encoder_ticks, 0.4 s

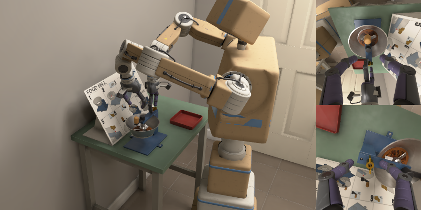R joints 110 2 -120 88 -62 20 86, 406 -100 162, 0 0 -100, 1 100 0, 57, tips 0 -42 146, 0 32 147. L joints 112 6 -112 70 -60 39 -32, 447 46 250, -9 -33 -94, 97 -26 0, 50, tips 0 34 146, 0 -33 147. Torso joints 565. Base. Camera 19 1304 964, 22 -85 -48, -97 -25 1
3300,2074,686,3046,1346,2278,3025,57,0,-42,146,0,32,147,3321,2112,772,2842,1367,2491,1683,50,0,34,146,0,-33,147,565,0,0,2048

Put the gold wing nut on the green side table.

3302,2065,679,3037,1353,2282,3028,30,0,-28,144,0,16,144,3321,2112,772,2842,1367,2491,1683,49,0,33,146,0,-33,147,565,0,0,2048
